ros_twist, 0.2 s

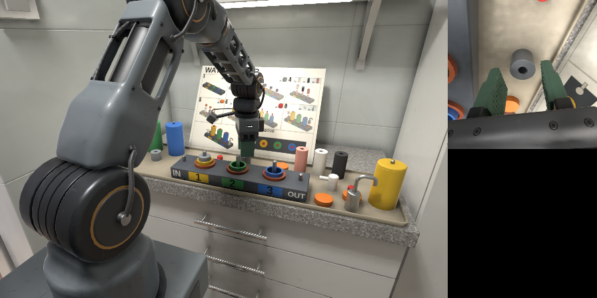R 543 -68 54, 1 0 -100, 91 42 1, 45. Camera -133 -261 364, 85 33 -40, 36 -93 -2

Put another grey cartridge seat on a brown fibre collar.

twist: {linear: {x: 0.001, y: 0.004, z: -0.050}, angular: {x: -0.05, y: 0.02, z: 0.00}}
gripper: {position: 0.045}
